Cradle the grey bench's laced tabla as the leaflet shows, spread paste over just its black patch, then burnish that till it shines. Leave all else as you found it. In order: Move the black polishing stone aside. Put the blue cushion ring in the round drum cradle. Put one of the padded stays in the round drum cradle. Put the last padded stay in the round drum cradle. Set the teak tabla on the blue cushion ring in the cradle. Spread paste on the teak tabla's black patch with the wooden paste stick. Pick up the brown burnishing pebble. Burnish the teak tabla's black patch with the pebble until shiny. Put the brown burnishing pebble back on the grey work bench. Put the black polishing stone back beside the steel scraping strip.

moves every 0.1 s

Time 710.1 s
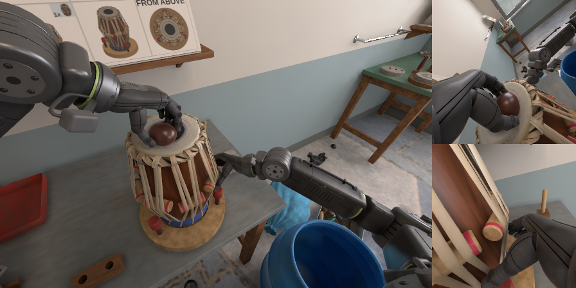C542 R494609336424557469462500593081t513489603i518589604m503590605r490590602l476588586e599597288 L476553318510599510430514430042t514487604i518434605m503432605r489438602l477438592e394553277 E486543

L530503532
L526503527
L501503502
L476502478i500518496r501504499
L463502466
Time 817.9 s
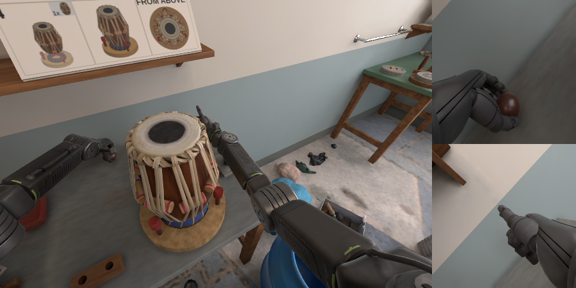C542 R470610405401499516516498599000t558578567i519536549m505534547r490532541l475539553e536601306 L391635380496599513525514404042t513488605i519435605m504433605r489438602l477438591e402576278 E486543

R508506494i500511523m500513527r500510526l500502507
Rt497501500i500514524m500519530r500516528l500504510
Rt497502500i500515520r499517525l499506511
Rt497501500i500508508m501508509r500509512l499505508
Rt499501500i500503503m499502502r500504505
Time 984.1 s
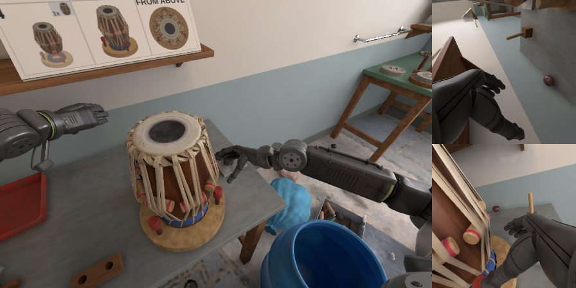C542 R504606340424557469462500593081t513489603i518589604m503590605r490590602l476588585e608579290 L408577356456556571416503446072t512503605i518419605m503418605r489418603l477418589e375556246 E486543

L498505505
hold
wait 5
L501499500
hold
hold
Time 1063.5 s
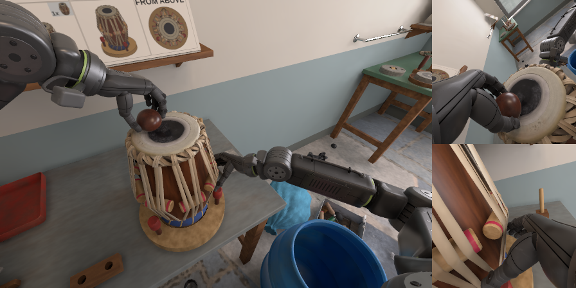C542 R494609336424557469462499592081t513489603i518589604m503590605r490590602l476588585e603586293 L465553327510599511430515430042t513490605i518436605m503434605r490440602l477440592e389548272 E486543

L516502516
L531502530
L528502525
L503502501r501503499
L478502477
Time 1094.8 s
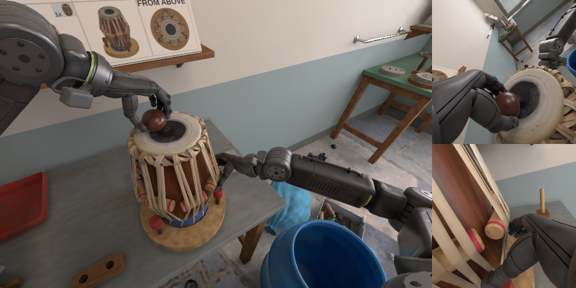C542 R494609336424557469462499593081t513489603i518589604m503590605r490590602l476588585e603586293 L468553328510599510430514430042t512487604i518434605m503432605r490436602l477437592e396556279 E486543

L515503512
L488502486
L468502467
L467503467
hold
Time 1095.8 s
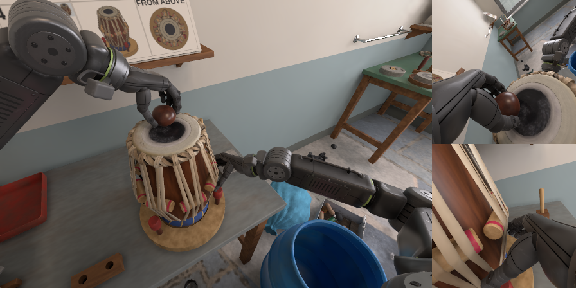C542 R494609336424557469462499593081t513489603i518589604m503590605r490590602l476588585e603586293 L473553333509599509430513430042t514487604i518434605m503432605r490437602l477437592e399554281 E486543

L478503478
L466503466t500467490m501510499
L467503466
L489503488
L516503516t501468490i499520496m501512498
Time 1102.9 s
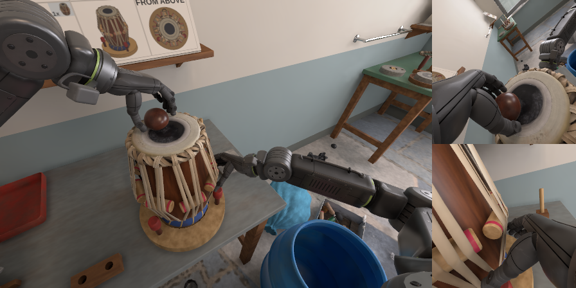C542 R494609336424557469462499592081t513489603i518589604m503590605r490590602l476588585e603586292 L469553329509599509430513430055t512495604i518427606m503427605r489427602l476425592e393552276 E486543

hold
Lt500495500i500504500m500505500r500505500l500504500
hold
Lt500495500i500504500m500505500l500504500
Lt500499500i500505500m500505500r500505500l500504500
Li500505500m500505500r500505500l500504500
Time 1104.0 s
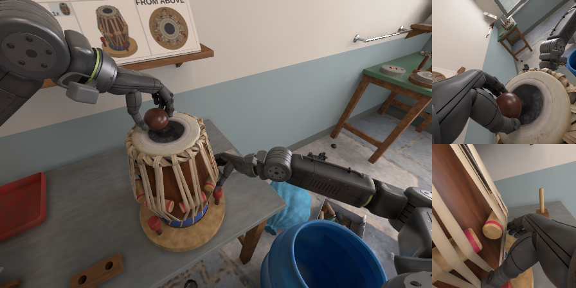C542 R494609336424557469462499592081t513489603i518589604m503590605r490590602l476588585e603586292 L469553329509599509430513430043t513490605i518435606m503433606r489438603l477437592e393552276 E486543

Lt503466491i499517496m500510497r501505499
Lt502466490i499519495m500512497r501506498l500502500
Li499520495l500503500
Lt500474494i500515497m501510498r500504499
Lt500476495i500514497m501509498
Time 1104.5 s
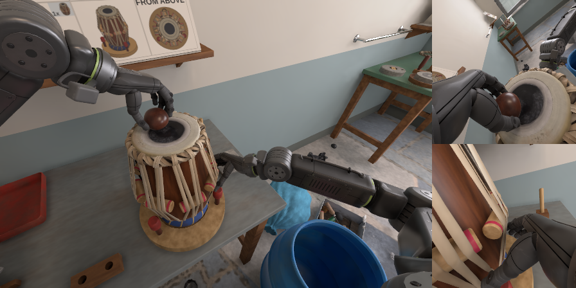C542 R494609336424557469462499592081t513489603i518589604m503590605r490590602l476588585e603586292 L469553329509599509430513430042t514489605i518435606m503433605r489439602l476439592e393552276 E486543

hold
hold
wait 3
Lt499475494
hold
hold
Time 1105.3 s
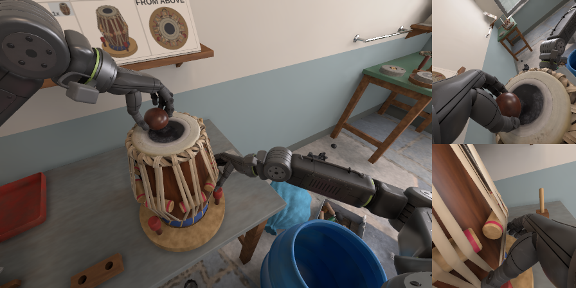C542 R494609336424557469462499592081t513489603i518589604m503590605r490590602l476588585e603586292 L469553329509599509430513430042t513490605i518436605m503433605r489439602l476440592e393552276 E486543

hold
L500501499501501499500
hold
L499502499
Lt500473494i499514497
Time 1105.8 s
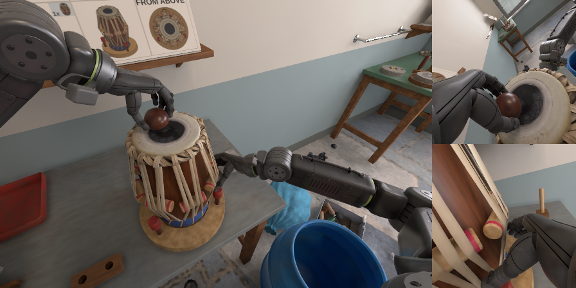C542 R494609336424557469462499592081t513489603i518589604m503590605r490590602l476588585e603586293 L469553329510599510429515431042t513490604i518436605m503434605r489439602l476440592e393552276 E486543

L510502509t500470493i499516497m501510498
L526502525t501467491i499518496m501511497r501504499
L523503521t501465490
L503503500
L476502474
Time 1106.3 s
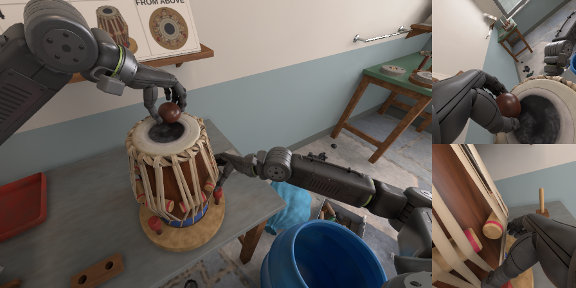C542 R494609336424557469462499593081t513489603i518589604m503590605r490590602l476588585e602586292 L474553335510599510429514431042t511489604i518436605m504433605r489438602l476440592e398551281 E486543

L458502458
L465502466
L488502488t503467490i499519495m500513497
L517502515
L536502534
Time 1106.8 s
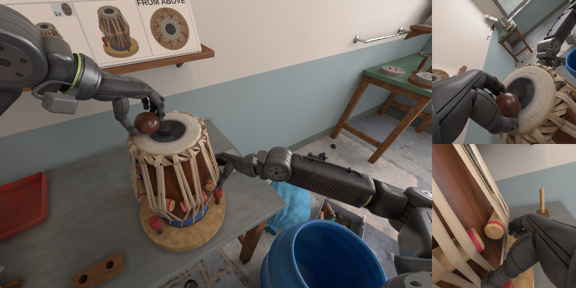C542 R494609336424557469462499593081t513489603i518589604m503590605r490590602l476588585e603586293 L466553327511599511429515431042t511489604i518436605m503434605r489438602l476440592e391553274 E486543

L535503532
L518503516
L493502491
L471502470
L466503466
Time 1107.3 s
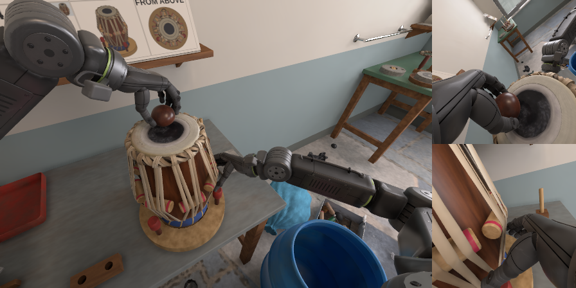C542 R494609336424557469462499592081t513489603i518589604m503590605r490590602l476588585e603586292 L470553330510599510429515431042t512489604i518436605m503433605r489438602l476440592e394553278 E486543

L474502475
L498502497t504466491
L523502521
L534503532
L533503530
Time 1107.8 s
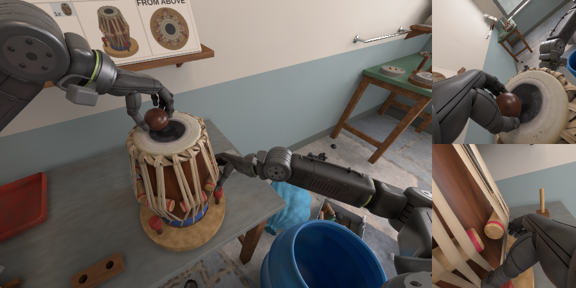C542 R494609336424557469462499593081t513489603i518589604m503590605r490590602l476588585e603586293 L470553331510599510429514431042t513490604i518436605m503434605r489439602l476440592e395553279 E486543

L511503509
L484502483
L466502466
L460502460
L479503479
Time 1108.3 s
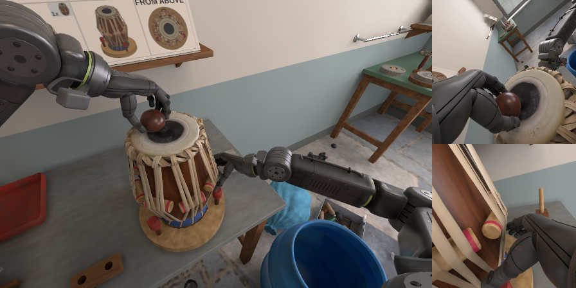C542 R494609336424557469462499592081t513489603i518589604m503590605r490590602l476588585e603586292 L466553326511599511429515431042t514489604i518435605m503433605r489439602l476440592e390554274 E486543

L509503508t501466490
L535502533
L547503545
L530503527
L497502494
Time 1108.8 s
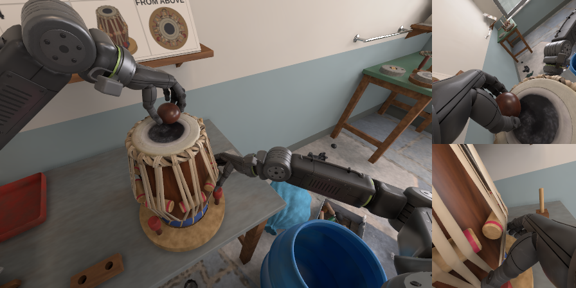C542 R494609336424557469462500593081t513489603i518589604m503590605r490590602l476588585e602586292 L475553335510599509429514431042t514489604i518436605m503434605r489439602l476440592e400553282 E486543

L467502467
L452502453
L468502468t500466490
L500502498
L519503517
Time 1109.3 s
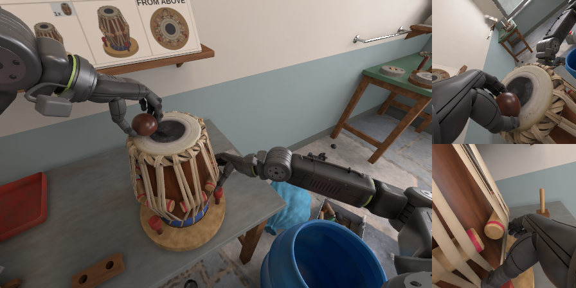C542 R494609336424557469462499593081t513489603i518589604m503590605r490590602l476588585e603586293 L465553325511599511430516431042t513489604i518436605m503434605r489439602l476440592e390555273 E486543

L519503517
hold
hold
hold
hold
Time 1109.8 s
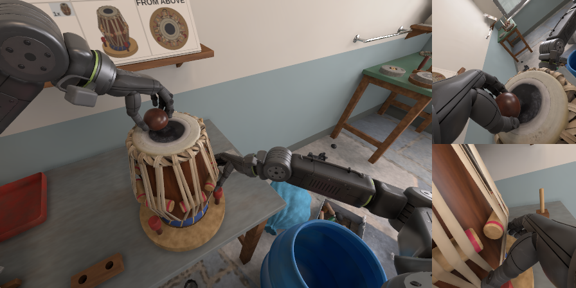C542 R494609336424557469462499592081t513489603i518589604m503590605r490590602l476588585e603586293 L469553329510599510429515431042t512489604i518436605m503433605r489439602l476440592e394554277 E486543

hold
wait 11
L506503504
L521503519499499500500
L529503526
L515503512
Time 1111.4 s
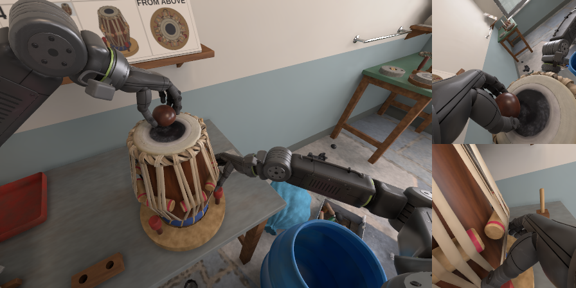C542 R494609336424557469462499593081t513489603i518589604m503590605r490590602l476588585e603586293 L474553334510599509430514430042t512489604i518436605m503434605r489439602l476440592e399554282 E486543

L491503488
L467503466
L461503460
L476503476
L500502500
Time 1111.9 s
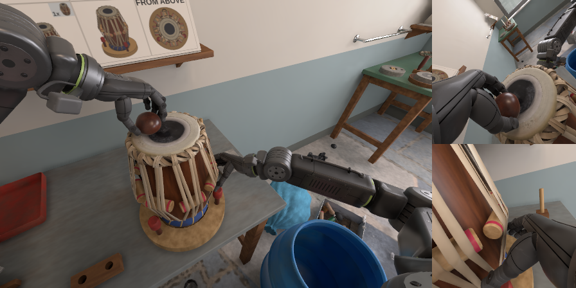C542 R494609336424557469462499592081t513489603i518589604m503590605r490590602l476588585e603586293 L465553325511599511430515430042t511489604i518436605m503433605r489438602l476440592e391555274 E486543

L526502525t503466490i499518496m501512498
L536503535
L528503526
L509503506
L483502482
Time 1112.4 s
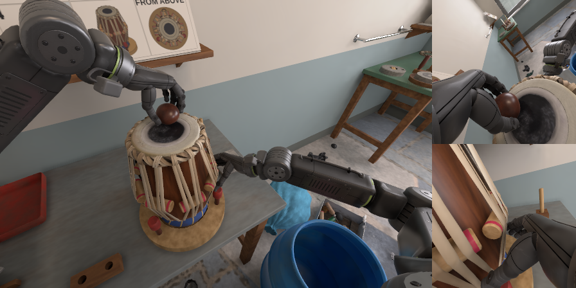C542 R494609336424557469462499592081t513489603i518589604m503590605r490590602l476588585e603586293 L474553334510599509430514430042t512489604i518436605m504433605r489438602l476440592e399554282 E486543

L468502467
L467503467
L481503480t504467491m500513497
L508502507
L529502528
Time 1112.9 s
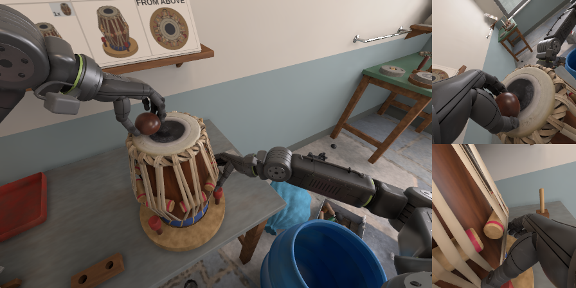C542 R494609336424557469462499592081t513489603i518589604m503590605r490590602l476588585e603586293 L466553326510599510430515430042t513489604i518436605m504433606r489438602l476440592e392556275 E486543

L538503536
L529503526
L501503499
L474503473t501465490m501511498
L457503458
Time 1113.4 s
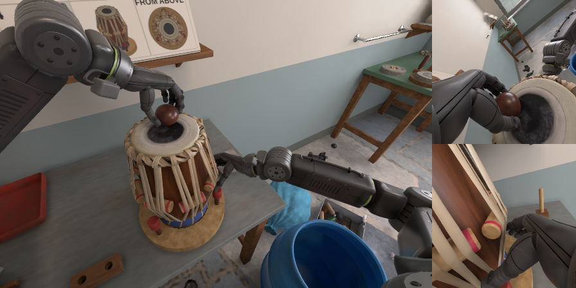C542 R494609336424557469462499592081t513489603i518589604m503590605r490590602l476588585e602586292 L472553331510599510430514430042t514489604i518436605m503433606r489439602l476440592e397555280 E486543

L461503461
L490503490
L522503520
L543503542
L543503540
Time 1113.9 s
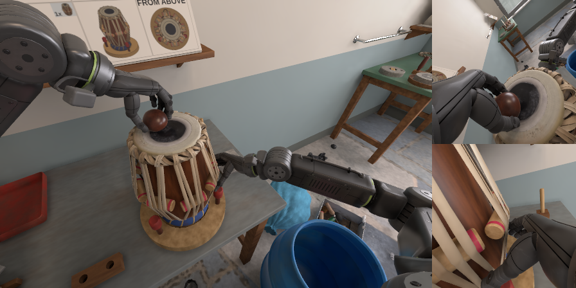C542 R494609336424557469462499593081t513489603i518589604m503590605r490590602l476588585e603586293 L470553330510599510430514430042t513489604i519436605m504433606r489439602l476440592e396555280 E486543

L517503514
L487503485
L464502463
L460502460t501467490m500513496
L478502478
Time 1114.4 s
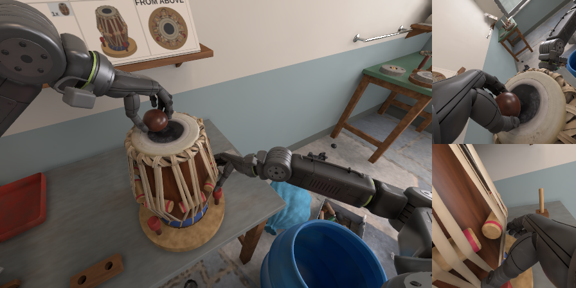C542 R494609336424557469462499592081t513489603i518589604m503590605r490590602l476588585e603586293 L467553326510599510430515430042t513489604i519435605m504433606r489438602l476440592e392556276 E486543

L503503502
L527503526
L537503535
hold
L508503505
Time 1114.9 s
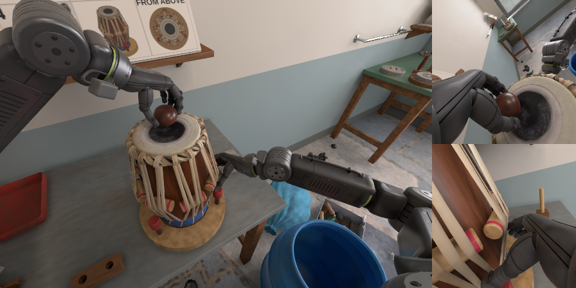C542 R494609336424557469462499593081t513489603i518589604m503590605r490590602l476588585e603586293 L474553334510599509430514430042t513490604i518436605m503434605r489439602l476440592e399555282 E486543

L482503481
L467503467
L468502467
L481502481
L506503506
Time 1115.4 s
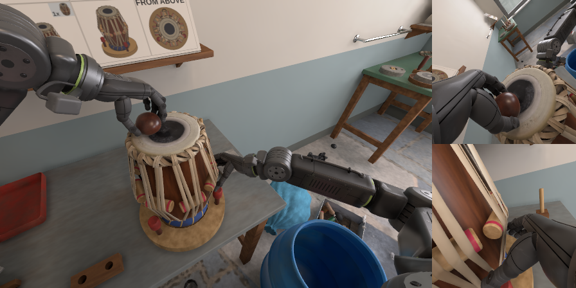C542 R494609336424557469462499592081t513489603i518589604m503590605r490590602l476588585e603586293 L465553325510599510430515430042t513489604i518436605m503433605r489438602l476440592e391556274 E486543

L524502522
L524503522
hold
hold
hold
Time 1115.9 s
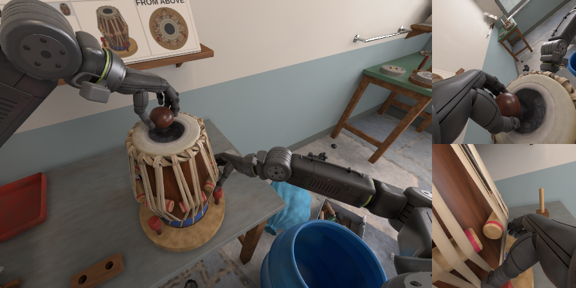C542 R494609336424557469462499592081t513489603i518589604m503590605r490590602l476588585e603586293 L471553331510599509430514430042t513489604i518436605m503434605r489439602l476440592e397555280 E486543

L501503500
hold
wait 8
L501501500i498518496m501511498r501504500e497496498
L501500500t501474494i499514497m500509498r501503500e496493497
Lt500491499i500505499m500503499r500501500
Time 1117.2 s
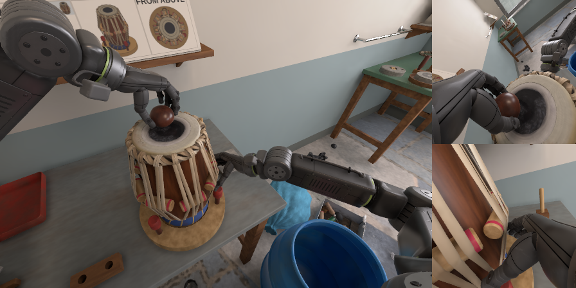C542 R494609336424557469462499593081t513489603i518589604m503590605r490590602l476588585e603586293 L472553331510599510430514430042t513490604i518436605m503434605r490438602l476440592e397553280 E486543

Lt500501500i501500500m500499500r500499500l500499500
Lt500501500i500499500l500498500
Lt500501500i500498500m500498500r500497500l500497500
Lt500501500i500497500m500497500r500497500l500497500
Lt500505500i500494500m500494500r500492500l500493500
Lt500505500i499493500m500494500r500491500l501490500
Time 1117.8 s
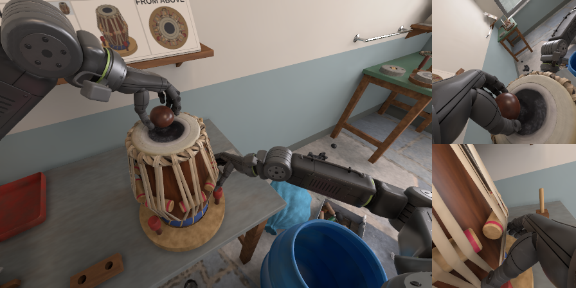C542 R494609336424557469462499592081t513489603i518589604m503590605r490590602l476588585e603586292 L472553331510599509430514430050t513494604i519432605m503430605r489434602l476436592e396553279 E486543

Lt500503500m500497500r500492500
Lt500499500
hold
Ll500498500
hold
Ll500498500
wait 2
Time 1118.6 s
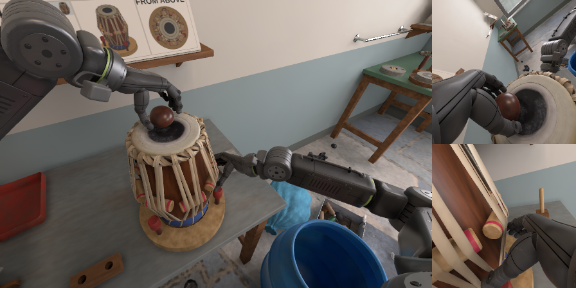C542 R494609336424557469462499592081t513489603i518589604m503590605r490590602l476588585e603586292 L472553331510599509430514430056t513495604i518427605m503427605r489427602l477426592e396553279 E486543

hold
hold
L499498499
L498497499e498495498
L498497499501500501500e498493498
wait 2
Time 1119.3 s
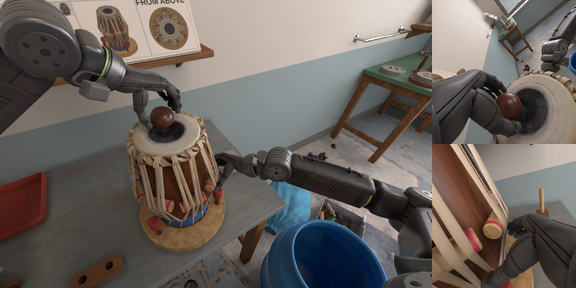C542 R494609336424557469462499592081t513489603i518589604m503590605r490590602l476588585e603586292 L471553331509599510430514430056t513495604i518427605m503427605r489427602l477426592e395551278 E486543

L500499498500500500500
hold
Lt500493500i500505500m500505500r500505500l500503500
Ll500503500
Li500505500m500505500r500505500l499503500
Lt500499500i500505500m500505500r500505500l499499499
Lt500501500i500505500m500500501r500505500l499498498
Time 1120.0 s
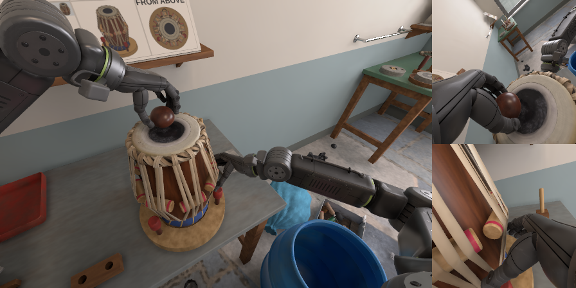C542 R494609336424557469462499592081t513489603i518589604m503590605r490590602l476588585e603586292 L471553331510599510430514430046t513490604i518432605m503431605r489432602l478432593e395551278 E486543

Li500502500m500499500r500505500l499496498
Lt500487499i500504499m500502499l500494498
Lt502473495i500510498m500507498l500498500
Lt503465491i499516497m500510498l500502500
Li499517497r500505499l500502500
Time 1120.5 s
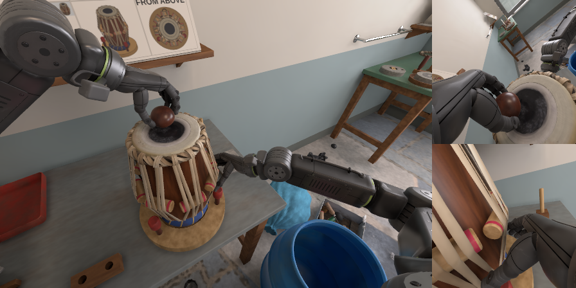C542 R494609336424557469462499592081t513489603i518589604m503590605r490590602l476588585e603586292 L471553331509599510430514430042t513487604i518434605m503432605r489436602l477428592e395551278 E486543

Lt502468491i499519497m500512498
Li500520496l500501500
L500500499r501505499
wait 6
Lt501467490
hold
hold
hold
hold
L500501499
L499502499
L499502499500500499500
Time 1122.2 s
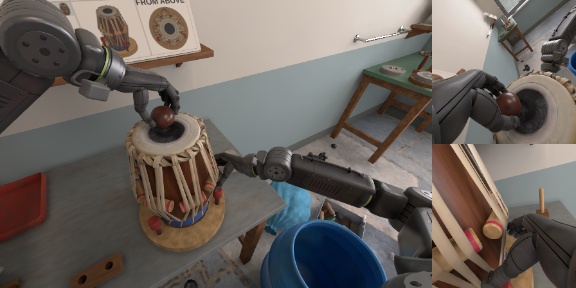C542 R494609336424557469462499592081t513489603i518589604m503590605r490590602l476588585e603586293 L471553331509599510430514430042t513487604i518434605m503432605r489438602l477431592e395551278 E486543

L497502496
L483502483
L470502470
L475502476
L494502494
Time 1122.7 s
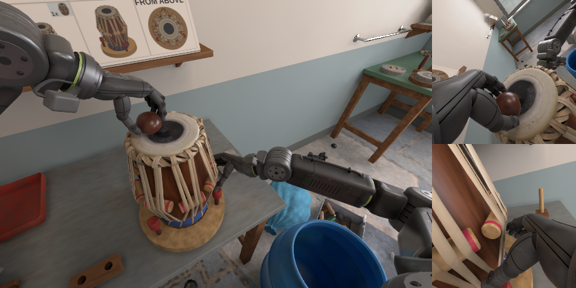C542 R494609336424557469462499592081t513489603i518589604m503590605r490590602l476588585e603586293 L465553324510599511430515430041t513487604i518434605m503432605r489437602l477431592e389553272 E486543

L519502519
L535502534
L532502530
L516502513
L489502488
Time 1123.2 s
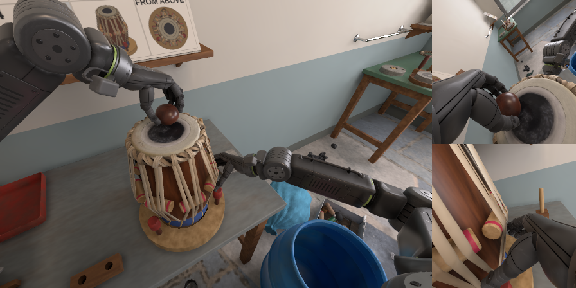C542 R494609336424557469462499593081t513489603i518589604m503590605r490590602l476588585e602586292 L473553333510599509430514430042t513488604i518435605m503432605r489438602l477431592e397551280 E486543

L470502469
L465502465
L474502474t500468490i498519496m502512497
L499502500
L524502524
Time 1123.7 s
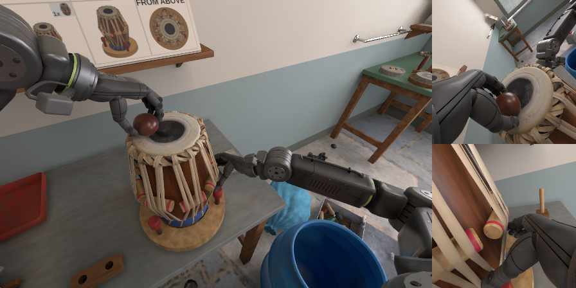C542 R494609336424557469462499592081t513489603i518589604m503590605r490590602l476588585e603586293 L465553325511599510430515430042t513488604i517435605m504432605r489438602l477431592e390554273 E486543

L538502537
L536502534
L510502507
L480502478t503466490i499517496m500511498
L459502458
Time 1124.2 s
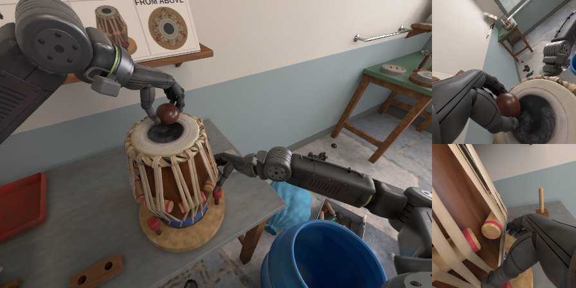C542 R494609336424557469462499592081t513489603i518589604m503590605r490590602l476588585e602586292 L472553332510599510430514430042t511488604i517435605m504433605r489437602l477431592e396552279 E486543

L455502455
L481502481
L513502512
L538502537
L545503543
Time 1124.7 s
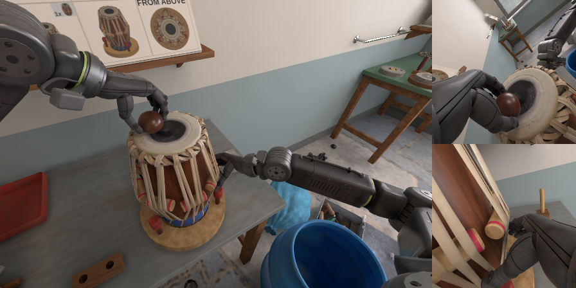C542 R494609336424557469462499593081t513489603i518589604m503590605r490590602l476588585e603586293 L468553328511599510430514430042t512488604i517435605m503433605r489438602l477431592e394554277 E486543

L525503523
L498502495
L472502471
L460502461
L470502471
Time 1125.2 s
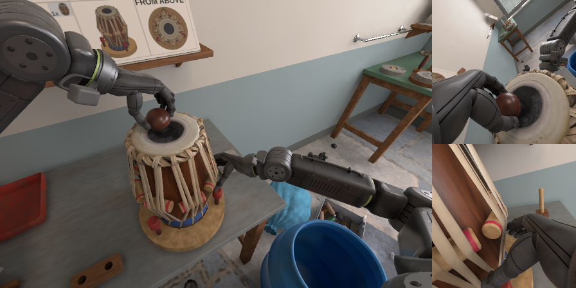C542 R494609336424557469462499592081t513489603i518589604m503590605r490590602l476588585e603586292 L468553327510599510430515430042t512487604i517434605m503432605r489437602l477431592e392554276 E486543

L491502491
L517502516
L534502532t504467490i500518496r500504499
L533503531
L521503518
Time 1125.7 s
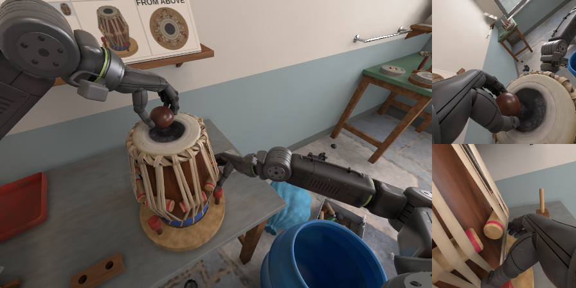C542 R494609336424557469462499593081t513489603i518589604m503590605r490590602l476588585e603586293 L472553332510599509430514430042t513488604i518435605m503432605r489438602l477431592e397553280 E486543

L498502496
L482502482
L480502481
L487502487
hold
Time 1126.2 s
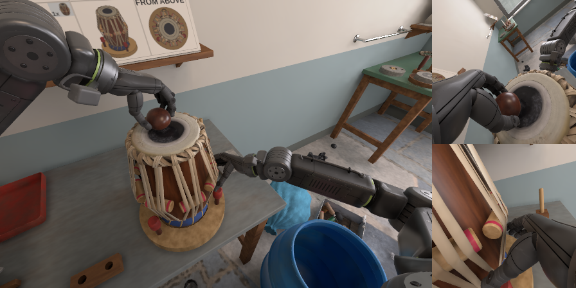C542 R494609336424557469462499592081t513489603i518589604m503590605r490590602l476588585e603586293 L469553329510599510430515430042t514487604i518434605m503432605r489438602l477431592e394554277 E486543

hold
Lt501468490i499519496m501512497
hold
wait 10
Lt500468490r501503500
hold
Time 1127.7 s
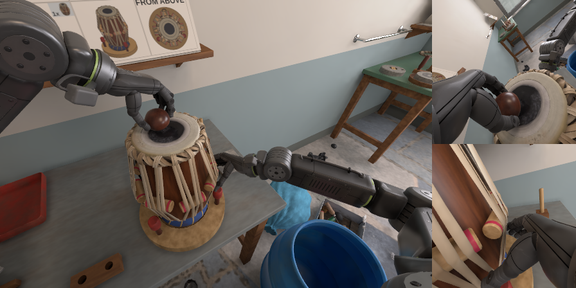C542 R494609336424557469462499592081t513489603i518589604m503590605r490590602l476588585e603586293 L469553328510599510430514430042t513487604i518434605m504432605r489437602l477431592e394554277 E486543

L511502510
L526502526500500501500
L520503520
L499503498
L473502472500500500500
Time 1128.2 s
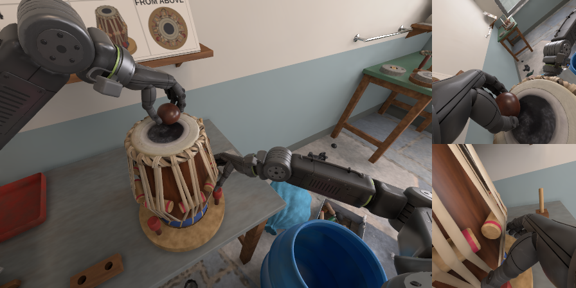C542 R494609336424557469462500592081t513489603i518589604m503590605r490590602l476588585e602586292 L473553332509599510430514430042t512487604i518434605m504432605r489437602l477431592e398553281 E486543

L457502457
L466502467
L488502489
L516503515
L535502534
